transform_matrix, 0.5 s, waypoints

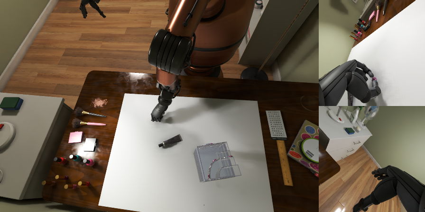R 545 98 303, 0 0 -100, 100 0 0, 81, tips 13 -10 103, 18 89 104, 3 90 105, -11 90 102. L 199 479 8, -9 7 -99, -60 -80 -1, 4, tips 14 -26 90, 15 -50 91, 5 -37 57, -8 -34 51. Camera 81 797 817, 14 -43 -89, -99 -14 -9
right matrix: 0.000 1.000 0.000 0.545 1.000 0.000 0.000 0.098 0.000 0.000 -1.000 0.303; gripper: 0.081; thumb: 0.013 -0.010 0.103; index: 0.018 0.089 0.104; middle: 0.003 0.090 0.105; ring: -0.011 0.090 0.102
left matrix: 0.798 -0.596 -0.090 0.199 -0.592 -0.803 0.073 0.479 -0.116 -0.005 -0.993 0.008; gripper: 0.004; thumb: 0.014 -0.026 0.090; index: 0.015 -0.050 0.091; middle: 0.005 -0.037 0.057; ring: -0.008 -0.034 0.051

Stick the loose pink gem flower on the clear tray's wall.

right matrix: 0.000 1.000 0.001 0.545 1.000 0.000 0.000 0.098 0.000 0.001 -1.000 0.303
left matrix: 0.798 -0.597 -0.090 0.199 -0.592 -0.803 0.073 0.478 -0.115 -0.005 -0.993 0.021; gripper: 0.001; thumb: 0.014 -0.029 0.089; index: 0.015 -0.048 0.090; middle: 0.005 -0.037 0.056; ring: -0.008 -0.035 0.050
